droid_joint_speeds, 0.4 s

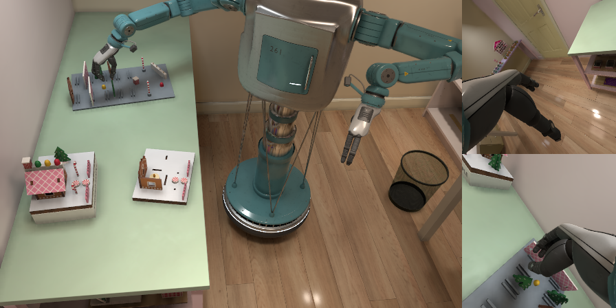R joints -39 49 48 91 54 -51 14, 263 -691 133, 1 0 -100, 78 -63 1, 21, tips 15 29 124, 22 65 126, 4 65 125. L joints 118 78 -113 137 60 -68 65, 412 294 313, 0 0 -100, -100 0 0, 96, tips 15 12 123, 21 -106 124, 4 -106 125. Torso joints 378. Base. Camera 1337 255 1162, -64 -23 -73, -39 92 6

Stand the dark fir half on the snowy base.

[0.00, 0.04, 0.24, -0.65, 0.17, 0.08, -0.25, 0.78, 0.000, 0.000, 0.000, 0.000, 0.000, 0.000, 0.000, 0.000, 0.000, 0.00, 0.00, 0.00, 0.00, 0.00, 0.00, 0.00, 0.00, 0.000, 0.000, 0.000, 0.000, 0.000, 0.000, 0.000, 0.000, 0.000, 0.000, 0.000, 0.000, 0.000]
